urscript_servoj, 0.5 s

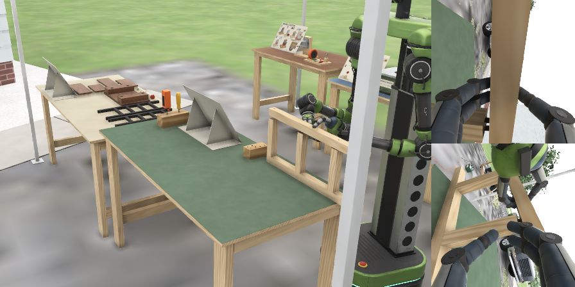R joints -6 -8 125 43 -93 -41, 474 12 1009, 45 89 -5, 18 -4 98, 12, tips 0 -15 146, 12 14 147, -12 14 146. L joints -32 -20 119 -133 -51 -67, 514 143 1061, 97 25 -2, 2 1 100, 29, tips 0 24 145, 12 -22 146, -12 -21 146. Torso joints 600. Base. Camera 1516 1904 1815, -27 -88 -38, -96 29 0
servoj([-0.0992, -0.1364, 2.1837, 0.7569, -1.6156, -0.7104]) # right
rq_move(230) # right
set_thumb([0.000, -0.015, 0.146]) # right
set_index([0.012, 0.014, 0.147]) # right
set_middle([-0.012, 0.014, 0.146]) # right
servoj([-0.5563, -0.3408, 2.0765, -2.3280, -0.8874, -1.1714]) # left
rq_move(197) # left
set_thumb([0.000, 0.024, 0.145]) # left
set_index([0.012, -0.022, 0.146]) # left
set_middle([-0.012, -0.021, 0.146]) # left
set_torso([0.600])
set_base([0.000, 0.000, 0.0000])

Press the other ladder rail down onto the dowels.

servoj([-0.1178, 0.1214, 2.1863, 1.0643, -1.8363, -0.2650]) # right
rq_move(229) # right
set_index([0.012, 0.015, 0.147]) # right
set_middle([-0.012, 0.015, 0.146]) # right
servoj([-0.5555, -0.3421, 2.0741, -2.3222, -0.8812, -1.1771]) # left
rq_move(227) # left
set_thumb([0.000, -0.009, 0.130]) # left
set_index([0.012, 0.007, 0.132]) # left
set_middle([-0.012, 0.008, 0.132]) # left
set_base([0.000, 0.000, 0.0003])
